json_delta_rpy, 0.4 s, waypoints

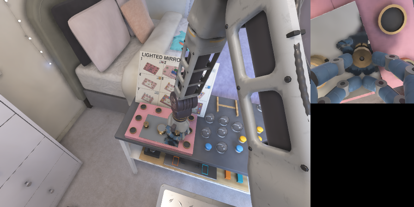R 590 207 52, 0 0 -100, -33 -94 0, 24, tips 17 -20 147, 18 20 147, -18 6 143, -18 -8 143. Base. Camera 247 211 672, 62 18 -76, 28 -96 0

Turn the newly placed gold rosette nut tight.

{"arm": {"position": {"x": -0.8, "y": -15.3, "z": 20.6}, "rotation": {"roll": 0.0, "pitch": 0.0, "yaw": -0.2}, "grip": 0.34, "thumb": {"thumb_x": 1.0, "thumb_y": -12.0, "thumb_z": -0.5}, "index": {"index_x": 0.0, "index_y": 10.3, "index_z": -0.6}, "middle": {"middle_x": 0.0, "middle_y": 18.5, "middle_z": 2.6}, "ring": {"ring_x": 0.0, "ring_y": -16.5, "ring_z": 2.6}}, "base": {"forward": 0.0, "left": -0.1, "turn_left": 0.0}}
